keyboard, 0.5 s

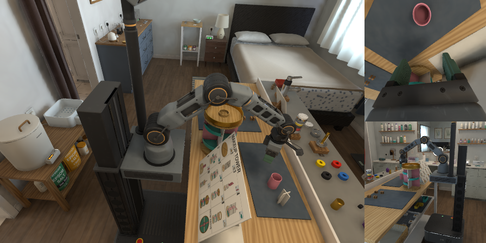R 443 696 612, -1 100 1, -52 0 -85, 72. Base. Camera 900, 2 64 77, 100 -3 0

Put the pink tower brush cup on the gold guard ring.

> d53 f73 s38
